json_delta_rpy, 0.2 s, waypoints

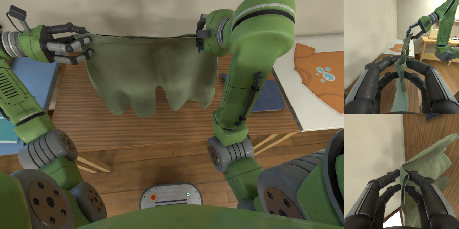R 514 -134 496, 78 6 -62, -62 6 -78, 0, tips 19 -9 148, 18 7 147, -18 6 148, -18 -8 147. L 514 188 492, 15 -97 -17, -99 -15 0, 0, tips 18 6 145, 18 -10 145, -18 -9 141, -18 7 140. Base. Head -5 62. Camera 112 -5 809, 46 -4 -89, -9 -100 0

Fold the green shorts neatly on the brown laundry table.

{"right": {"position": {"x": -10.2, "y": -0.2, "z": 4.6}, "rotation": {"roll": -0.1, "pitch": -0.5, "yaw": 0.0}, "thumb": {"thumb_x": -0.6, "thumb_y": 31.7, "thumb_z": -19.9}, "index": {"index_x": 0.0, "index_y": -41.0, "index_z": -30.2}, "middle": {"middle_x": 0.0, "middle_y": -40.1, "middle_z": -30.7}, "ring": {"ring_x": 0.0, "ring_y": 39.7, "ring_z": -27.9}}, "left": {"position": {"x": -9.9, "y": 0.4, "z": 4.3}, "rotation": {"roll": -0.1, "pitch": -0.4, "yaw": 0.1}, "thumb": {"thumb_x": 0.0, "thumb_y": -14.4, "thumb_z": -8.6}, "index": {"index_x": 0.0, "index_y": 14.6, "index_z": -6.4}, "middle": {"middle_x": 0.0, "middle_y": 12.0, "middle_z": -5.4}, "ring": {"ring_x": 0.0, "ring_y": -12.2, "ring_z": -6.2}}, "base": {"forward": -45.2, "left": 0.0, "turn_left": 0.0}}
